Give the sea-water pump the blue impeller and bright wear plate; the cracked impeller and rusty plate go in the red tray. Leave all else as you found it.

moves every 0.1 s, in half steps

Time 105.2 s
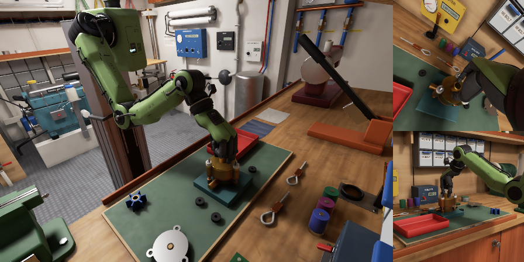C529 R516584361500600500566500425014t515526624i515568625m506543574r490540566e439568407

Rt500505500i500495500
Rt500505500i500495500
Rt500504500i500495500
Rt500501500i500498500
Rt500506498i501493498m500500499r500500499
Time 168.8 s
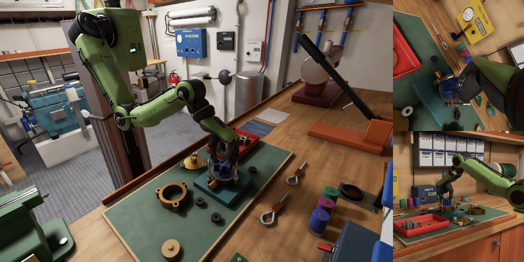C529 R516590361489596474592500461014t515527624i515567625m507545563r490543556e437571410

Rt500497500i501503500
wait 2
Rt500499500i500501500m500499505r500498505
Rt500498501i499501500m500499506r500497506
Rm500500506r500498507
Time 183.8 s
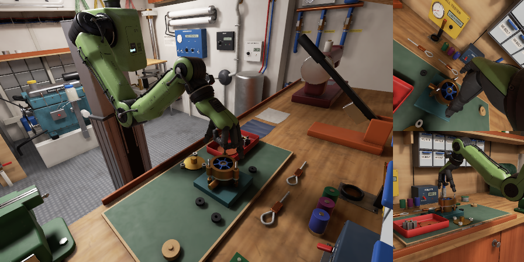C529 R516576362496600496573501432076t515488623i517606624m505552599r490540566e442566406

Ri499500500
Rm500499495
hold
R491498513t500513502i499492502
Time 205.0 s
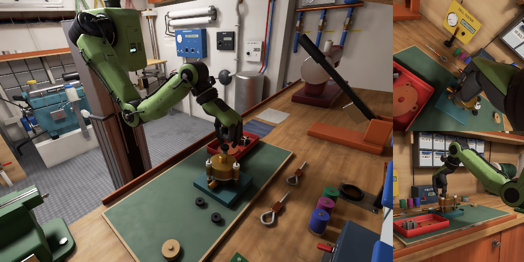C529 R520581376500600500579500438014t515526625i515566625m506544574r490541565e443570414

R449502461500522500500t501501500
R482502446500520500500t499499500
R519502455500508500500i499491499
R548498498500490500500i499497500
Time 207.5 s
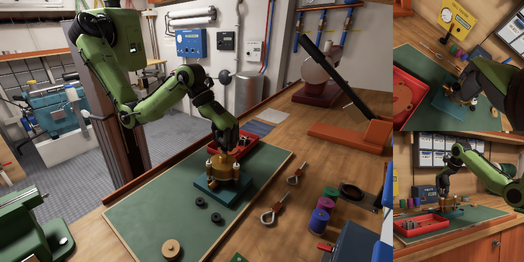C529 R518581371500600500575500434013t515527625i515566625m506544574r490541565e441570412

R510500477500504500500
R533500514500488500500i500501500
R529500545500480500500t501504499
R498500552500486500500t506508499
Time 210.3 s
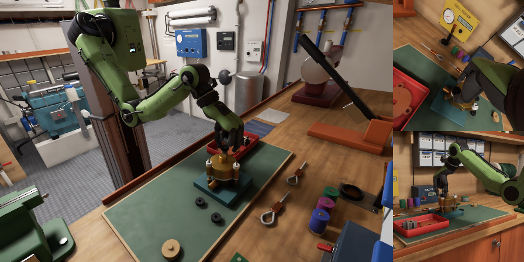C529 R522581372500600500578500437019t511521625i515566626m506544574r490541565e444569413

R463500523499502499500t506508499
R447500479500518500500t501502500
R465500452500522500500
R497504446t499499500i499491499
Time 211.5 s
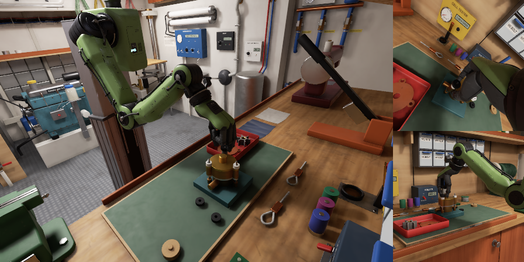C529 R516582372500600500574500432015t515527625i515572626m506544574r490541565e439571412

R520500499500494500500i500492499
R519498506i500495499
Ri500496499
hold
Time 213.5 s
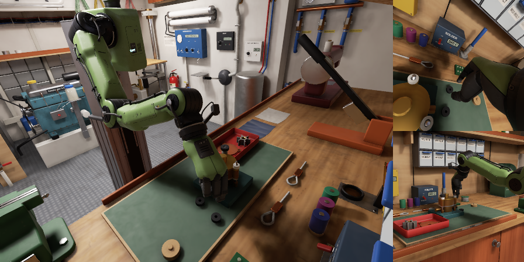C529 R507591333500600500542500409017t515525625i515569625m506544574r490541565e436561394

R489560468500502500500
R492534482499502499500
hold
hold
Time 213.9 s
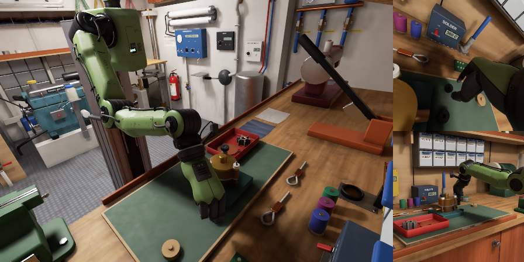C529 R505600329500600500541500409017t515525625i515569625m506544574r490541565e435561394

hold
hold
hold
R510514507500494500500
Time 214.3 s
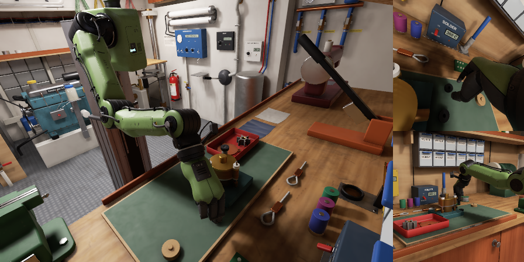C529 R505600329500600500541500409017t515525625i515569625m506544574r490541565e435561394

R520528513500490500500
R517534510500492500500
R507528504500496500500
R501518501500498500500
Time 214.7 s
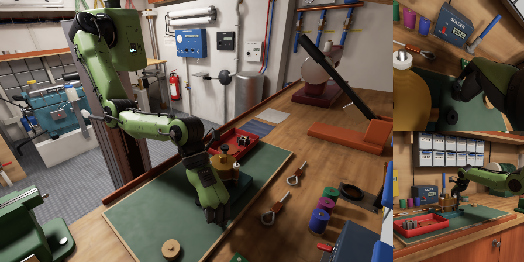C529 R508606330500600500545500411017t515525625i515569625m506544574r490541565e436561395

hold
R499502501
hold
Rt500505500i500497500
Rt500506500i500496500
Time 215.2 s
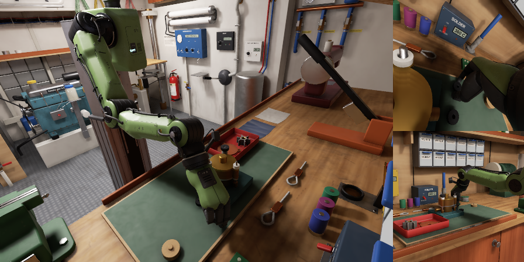C529 R508606331500600500546500411016t515525625i515569625m506544574r490541565e436562395

Rt500506500i500496500
R500502497t500507499i500496500
Rt500507499i500496500
Rt500503499i500499500
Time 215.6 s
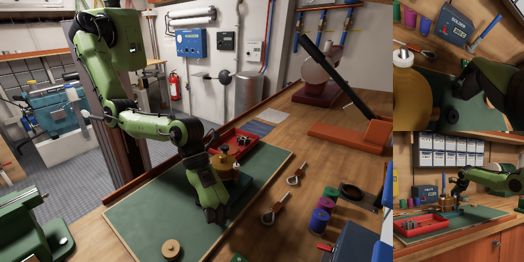C529 R508606331500600500546500411010t515529625i515565626m506544574r490541565e436562395

Rt501509498i501493498m500500499
Rt502517495i502486495m500500497r500500497
Rt502522493i503481493
Rm500500497r500500497
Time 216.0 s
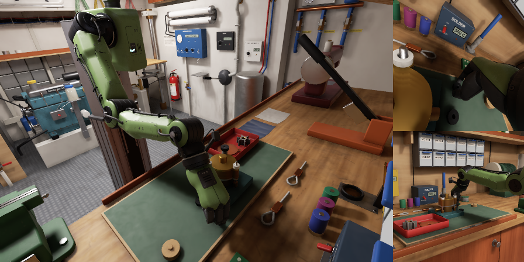C529 R508606330500600500546500411008t515530625i516563625m506544571r490541563e436562395

Rm500500497r500500497
Rm500500497
Rm500500497r500500497
R500500500
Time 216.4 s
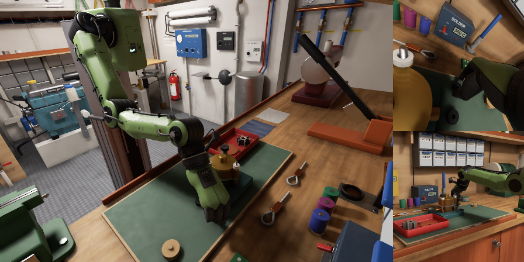C529 R508606330500600500546500411008t515530625i516563625m506544568r490541560e436562395

R500490500m500500497r500501497
R501476501499500501500
R506450508m500500497r500501498
R512432519500498500500
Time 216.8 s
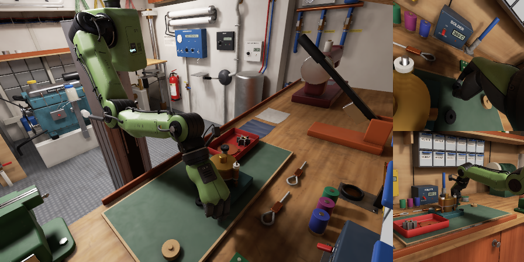C529 R508601331500600500546500411008t515531625i516563625m506544565r490542557e436561395

R521420530500494500500
R527420538500490500500
R530418544500488500500
R531422547501486501500
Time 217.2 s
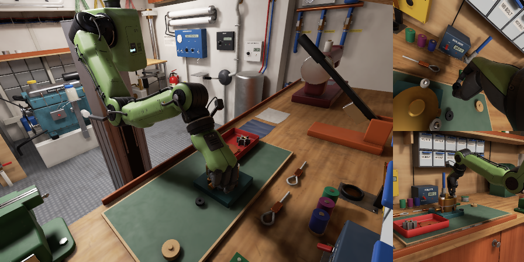C529 R513585338500600499551499414008t515531625i516563625m506544563r490542556e440560396

R537442555501482501500
R543466563500478500500
R543488560500478500500
R535498548500482500500
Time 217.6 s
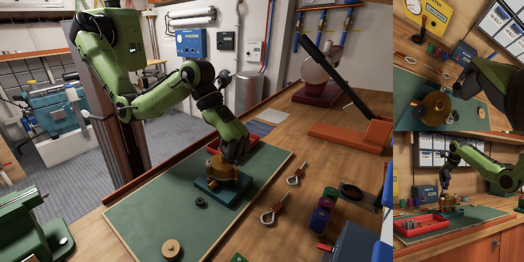C529 R521576350500600500563500422008t515531625i516563625m506544563r490542556e446559400

R520504529500490500500
R508502512500496500500
hold
R501500501
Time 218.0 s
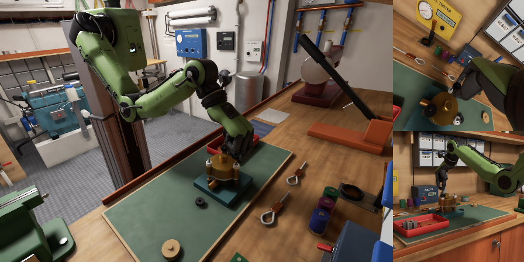C529 R524577354500600500567500426008t515531625i516563625m506544563r490542556e448559402

hold
hold
R500500500500500500500
hold
R500502500
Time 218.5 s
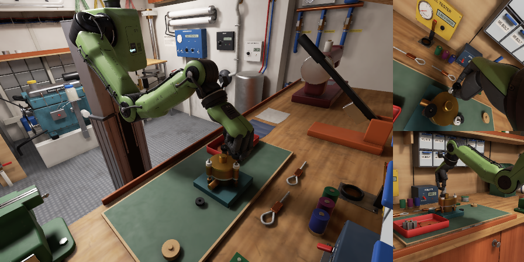C529 R524577354500600500567500426008t515531625i516563625m506544563r490542556e448560402

R500510500
R501520501
R501524501t503521493m500501499r500501499
R499522501
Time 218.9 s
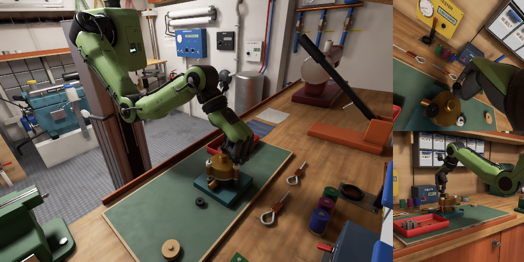C529 R524581354500600500567500426008t515531625i516563625m506545563r490543556e447560403

R499512501
hold
hold
R501502501499498501500t501510497i501490497
R501502501497496503500t500499500i500499500
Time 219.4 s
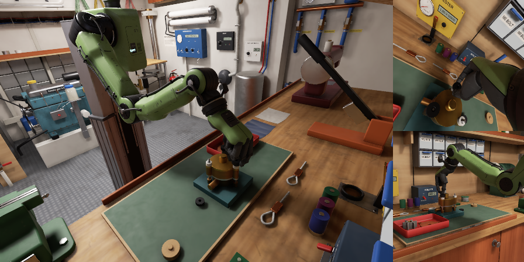C529 R524582354500600500567500426008t515531624i516564625m506545562r490543555e447561403

R501500501497494503500t500499500i500501500
R501498496497494503500t500498500i500502500
R499496477499502501500
R500494465499506501500
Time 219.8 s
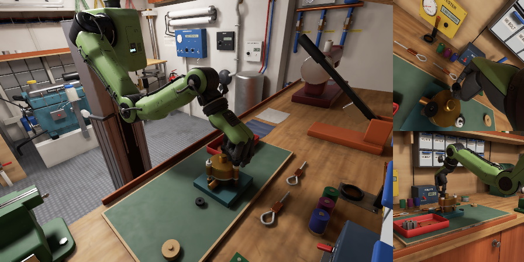C529 R524581352498600498569500428014t516526625i516566625m506545562r490543555e447560403

R521496492500496500500i500498500
R540498528500484500500t500506499
R519498550500486500500t503508499
R485498546499496499500t507512499
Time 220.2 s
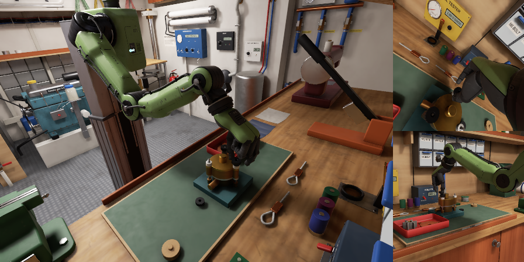C529 R527581355498600498573501432015t513525625i516564625m506545562r490543555e450559404

R455500508499510499500t503505499i500501500m500500502r500499502
R447500466500520500500t501499500r500499505
R478500444501516501500t500497500m500498507r500498506
R510502450501506501500m500499505
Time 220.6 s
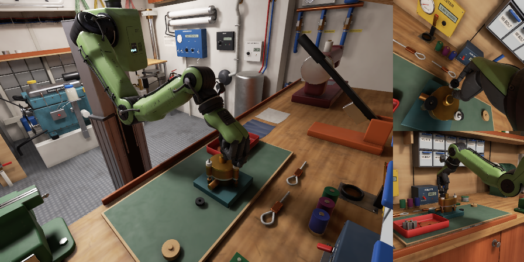C529 R521581352498600498567500426013t516528624i516568626m507544566r490542560e445562402

R545498492500490500500m500499505r500499503
R551500536500480500500m500500504r500499503
R524500557i499500500m500500502
R485498549t510508500m500500502
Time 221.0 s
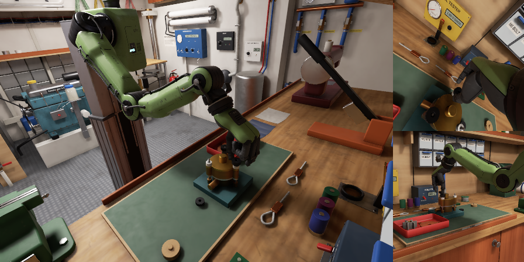C529 R527581356498600498573500432016t513523625i515566625m507543571r490540564e450559404

R454500507500510500500
R449500464500520500500t500501500m500500502r500500501
R478502444500516500500
R513502453500506500500i500492499
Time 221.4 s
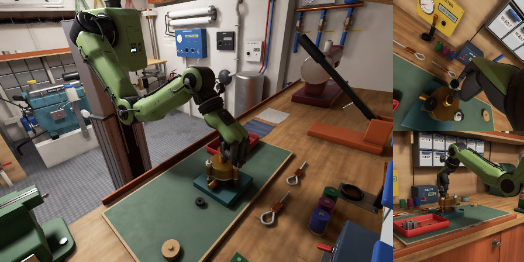C529 R521581352498600498567500426013t516528624i515569626m507543573r490540565e445562402

R544498494500490500500r500500501
R551498536499480501500i500499500
R521500554500484500500
R484498545t509509499i500501500
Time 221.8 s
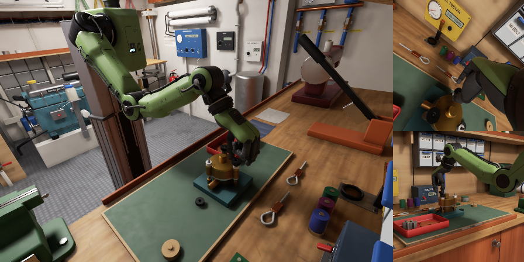C529 R528581356498600498574500432016t513523625i515566625m507543573r490540566e450559404

R452502505500510500500
R447500466500520500500t501501500m500501501
R479502446500516500500t499499500
R515502454501506501500i499492499
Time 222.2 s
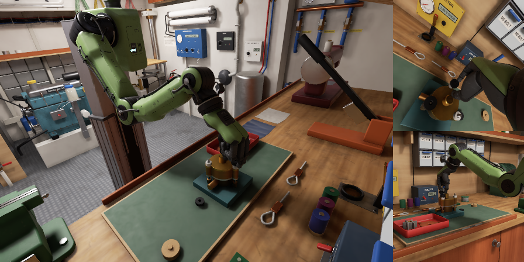C529 R521581352498600498567500426013t516528624i515569626m507544574r490540566e445562402

R546498494500490500500
R551498536500480500500i500499500
R521500554t505505500
R484498545t509510500
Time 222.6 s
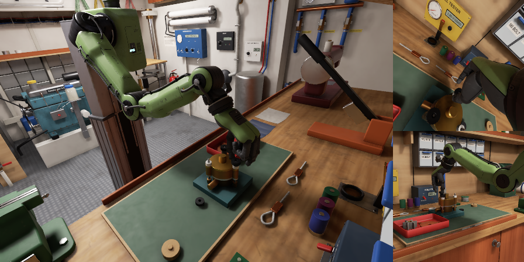C529 R528581356498600498573500432017t513523624i515566626m507544574r490540566e450559404

R452502505500510500500t503505500
R447500466500520500500t500501500
R479502446
R515502454t499498500i499492498
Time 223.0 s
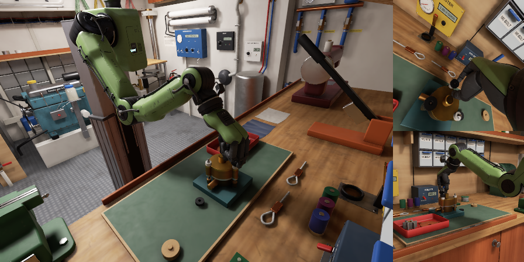C529 R521581352498600498567500426013t516528624i515569626m507544574r490540566e445562402

R546498494500490500500i500497499
R551500536500482500500i500499500
R523500556500484500500t505505500i500501501
R485498546499494499500t509510499i500501500
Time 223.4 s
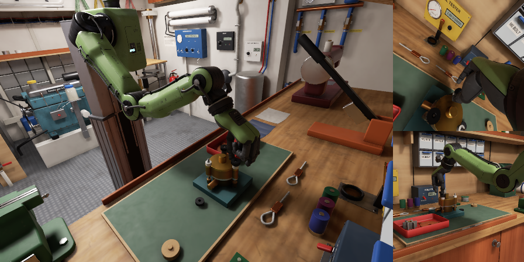C529 R528581356498600498573500432017t513523625i515566626m507544574r490540566e450559404

R452502505500510500500t503505500
R448500469500520500500t500501500
R481500467500512500500
R515502489501498501500t498498500i499492499
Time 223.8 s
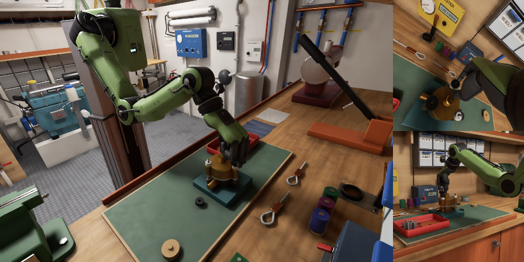C529 R521581353498600498568500427014t516529624i515570626m507544574r490540566e445562403

R526500504500494500500t499498500i500494499
R514498505
Ri500500501
Ri500501500
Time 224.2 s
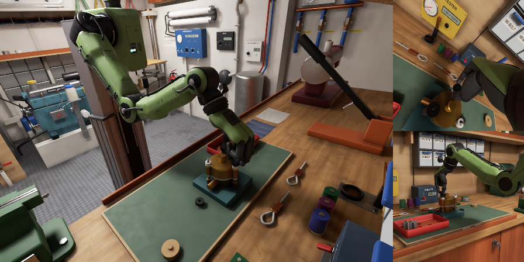C529 R524581354498600498570500429013t515527624i515565625m507544574r490540566e447561403

R499500499500500500500i500501500
hold
R501500499
R498500479500504500500
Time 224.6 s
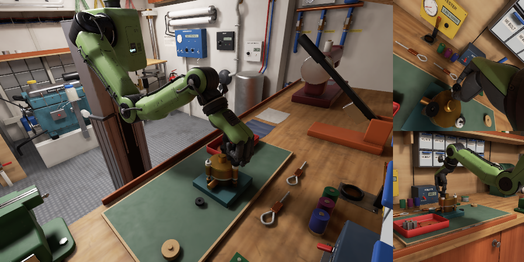C529 R524581354498600498570500429013t515527624i515566625m507544574r490540566e447561403

R500500465500508500500
R521500489500496500500
R540500528500484500500t499506499
R519500550500486500500t502510499
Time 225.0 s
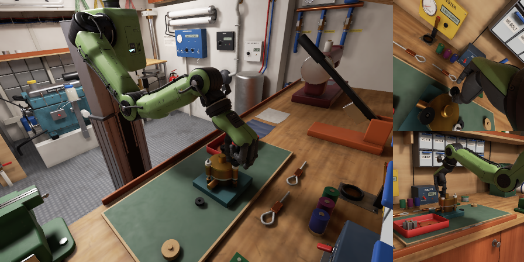C529 R526581353497600498572501430022t511518625i515566625m507544574r490540566e450558403

R485500546t505513499
R454502507500510500500t502506499
R447498466499520499500t501500500
R481500447500516500500t500498500
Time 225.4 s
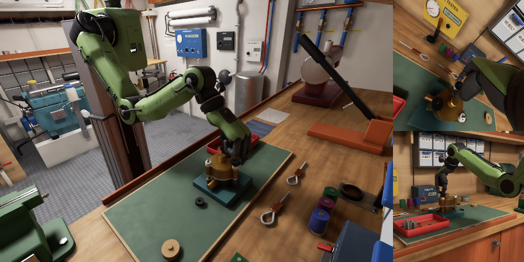C529 R522581355499600497569499428014t515530624i516573626m507544574r490540566e445563404

R516502455501504501500i499492499
R548498495500490500500t500498500i500497499
R551498536500480500500i500499500
R521498554t505505500i500501500
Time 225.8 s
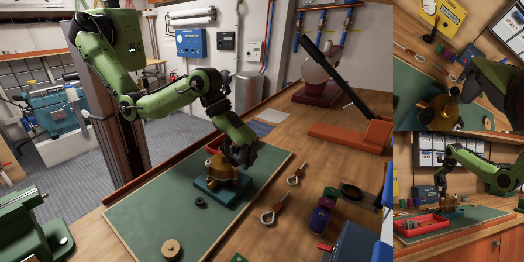C529 R526582353497600498572501430022t509518625i515566625m507544574r490540566e450558403

R484498545t508511499
R452504505500510500500t502505500
R447500466500520500500t500501500
R480500447500516500500
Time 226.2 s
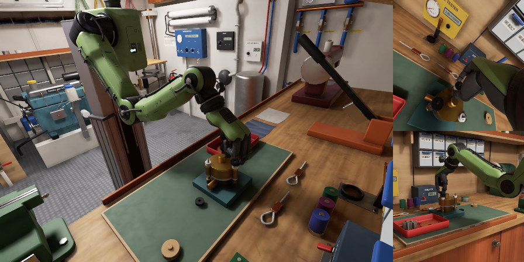C529 R522581355499600498569499428014t516529624i515573626m507544574r490540566e445563404

R516504453501504501500t498497500i499492499
R546500494500490500500i500497500
R551498536500480500500
R521498554t505506500
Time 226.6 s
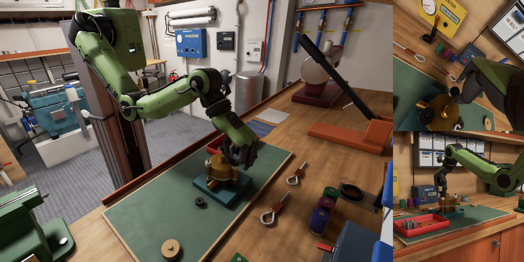C529 R526582353497600498572501430022t507518624i515566626m507544574r490540566e450558403

R484498545t510511500
R452502505500510500500t504506500
R447500466500520500500t501501500
R480500447500516500500t499499500
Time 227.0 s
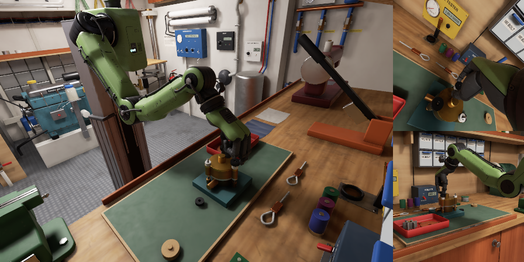C529 R522581355499600498569499428014t517529624i516573627m507544574r490540566e445563404

R518502454500504500500
R548498495500490500500
R551500536500480500500
R522500553500484500500t505507499
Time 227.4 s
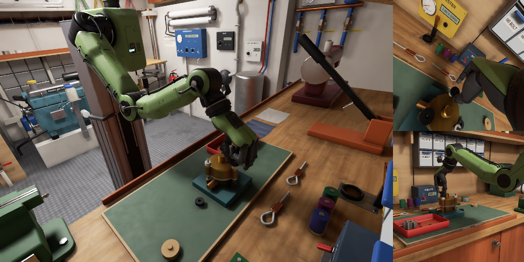C529 R526582353498600498572501430022t508518625i515566626m507544574r490540566e450558403

R484498545499496499500t509512499
R452502505500510500500t503505499
R447500466500520500500t500501500
R479500449500516500500t499499500
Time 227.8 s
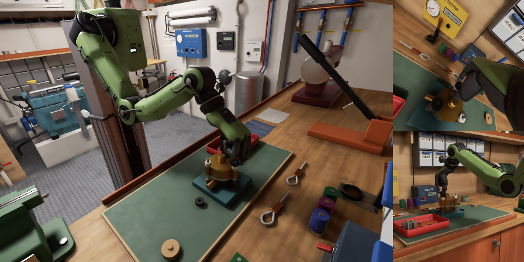C529 R521581355499600498569499428014t516529624i516572627m507544574r490540566e445563404

R515502457501506501500
R547498496500490500500t499498500
R551498536500480500500
R524498551499484499500t505506500
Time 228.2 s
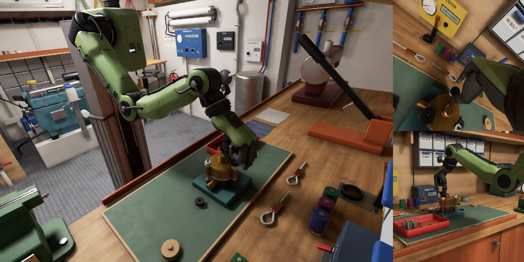C529 R526582353498600498572501430022t509519625i515566626m507544574r490540566e449559403

R488500540499496499500t508511500
R456502501500510500500t503504500
R449500467500520500500t500501500
R483500471500510500500t499499500
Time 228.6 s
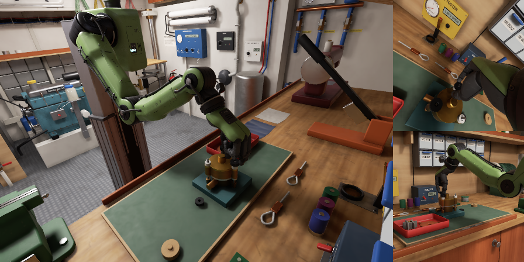C529 R522581355499600498569499428014t516528625i515571626m507544574r490540566e445563404

R517502494501496501500
R526498507i500497499
hold
hold
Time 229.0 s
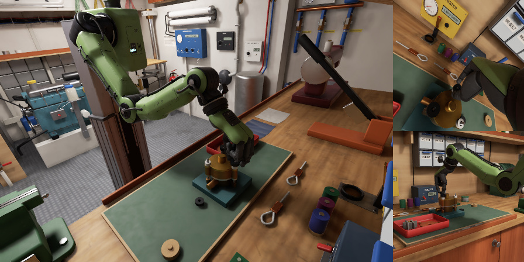C529 R524582354498600498570500429013t515527625i515566625m507544574r490540566e447561403

R499500499i500501500
hold
hold
R503500500
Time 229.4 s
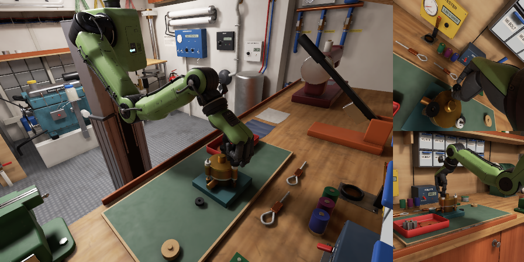C529 R524582354498600498570500429013t515527625i515566625m507544574r490540566e447561403

hold
hold
hold
R501480501t500498499i500503500
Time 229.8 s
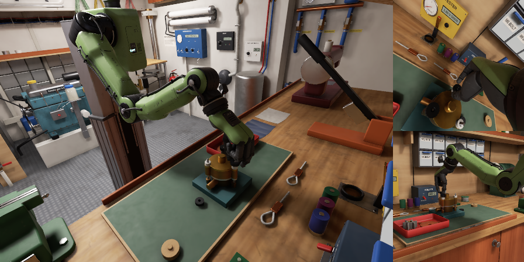C529 R524582354498600498570500429014t515526625i515567625m507544574r490540566e447561403

R497460500t500497499
R477460490500508500500t500498500
R451478480501520499500
R429496471501528499500
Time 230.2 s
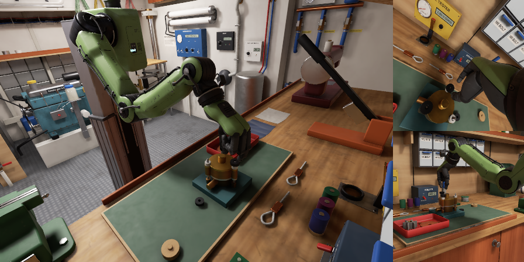C529 R519575352498600498565500424018t515524624i515569625m507544574r490540566e445560401

R422508467501532499500
R426532468501532499500
R435558473501528499500
R447582479501520499500
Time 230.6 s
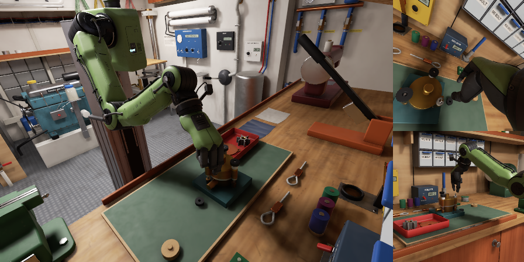C529 R504581346500600499547500412018t515524624i515569625m507544574r490540566e433565397

R459590482501514499500
R468584487501508499500
R477566490500504500500
R486536495500502500500
